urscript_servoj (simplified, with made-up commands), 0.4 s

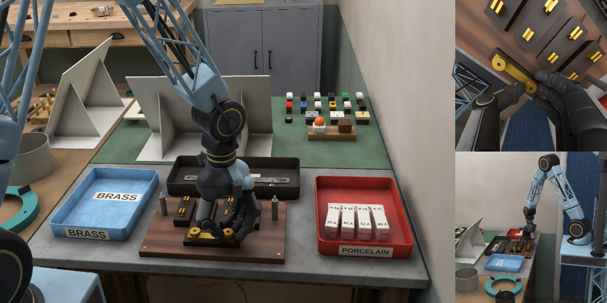R joints 18 26 -16 130 15 26 2, 467 -258 46, 0 0 -100, 65 -76 0, 20, tips 0 -22 175, 30 14 176, 0 21 178, -30 14 176. Torso joints 468. Camera -278 -450 686, 84 20 -50, 20 -98 -6
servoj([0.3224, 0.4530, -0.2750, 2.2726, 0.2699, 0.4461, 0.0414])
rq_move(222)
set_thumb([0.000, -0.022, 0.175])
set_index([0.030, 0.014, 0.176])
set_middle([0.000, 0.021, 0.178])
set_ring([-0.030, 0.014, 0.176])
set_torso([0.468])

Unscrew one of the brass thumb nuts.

servoj([0.5460, 0.4399, -0.0278, 2.2710, 0.0310, 0.4338, -0.6614])
rq_move(247)
set_thumb([0.000, -0.013, 0.172])
set_middle([0.000, 0.013, 0.176])
set_ring([-0.030, 0.013, 0.176])
